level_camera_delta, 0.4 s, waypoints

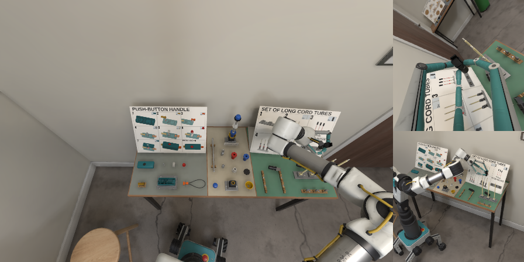R 591 743 395, 85 52 2, -52 84 -16, 22, tips 0 -15 198, 19 10 200, -13 8 198. Base. Camera 1012, 0 85 53, 100 1 0

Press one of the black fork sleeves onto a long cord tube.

R548485445477487487484t501504499i486490495m503502500 B500500500
